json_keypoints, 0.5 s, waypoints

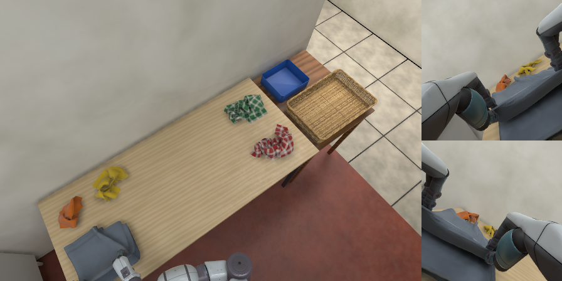R 721 -107 98, 52 0 -85, 85 0 52, 1, tips 22 41 153, 30 61 154, 8 63 155. L 724 106 98, 52 0 -85, -85 0 -52, 1, tips 22 -41 153, 30 -63 155, 5 -63 155. Base. Camera 411 -485 1500, 38 -22 -90, -57 -82 -4
{"right": {"points": [658.1, -107.6, 200.2, 711.6, -107.1, 92.3, 729.7, -107.1, 103.3], "thumb": [21.6, 40.7, 153.3], "index": [29.9, 61.3, 154.5], "middle": [7.6, 63.3, 154.7]}, "left": {"points": [660.8, 106.3, 200.6, 714.4, 106.1, 92.7, 732.7, 106.1, 103.9], "thumb": [21.5, -41.0, 153.3], "index": [30.4, -62.7, 155.0], "middle": [4.7, -63.0, 154.9]}, "base": [0.0, 0.0, 0.000]}

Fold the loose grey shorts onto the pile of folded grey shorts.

{"right": {"points": [624.7, -108.6, 171.1, 685.5, -108.1, 67.2, 701.8, -108.0, 78.7], "thumb": [25.8, 77.7, 137.9], "index": [28.0, 36.6, 142.6], "middle": [7.0, 51.5, 148.0]}, "left": {"points": [628.2, 105.9, 171.1, 688.8, 106.3, 67.1, 705.1, 106.2, 78.5], "thumb": [26.1, -79.3, 137.3], "index": [27.7, -37.4, 142.6], "middle": [6.5, -50.4, 147.5]}, "base": [0.2, 0.0, 0.000]}
